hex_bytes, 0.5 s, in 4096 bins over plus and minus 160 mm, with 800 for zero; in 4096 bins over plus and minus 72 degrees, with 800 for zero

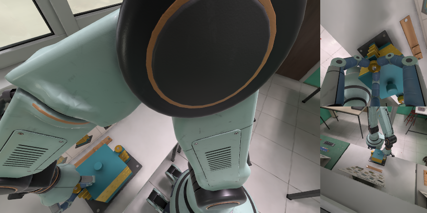R -262 491 65, 0 100 0, 23 0 97, 21, tips 0 -18 131, 19 5 130, -11 14 131. Base. Camera 631, 0 77 64, 100 0 0

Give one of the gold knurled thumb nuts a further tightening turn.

7FA7FF8007F580797DF688008237E27D48157E88037BF7C8800800800
